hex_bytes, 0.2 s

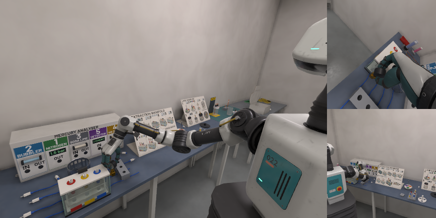R -225 539 640, 0 100 0, -57 0 -82, 25, tips 15 25 124, 24 66 125, 7 65 125, -10 40 66, -21 39 60. Base. Camera 685, 2 33 95, 100 -7 0

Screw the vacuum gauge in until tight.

7F88087FB7FD7FF6C6CBF80181C8017FF7E880080080F802800800800800800800800800800
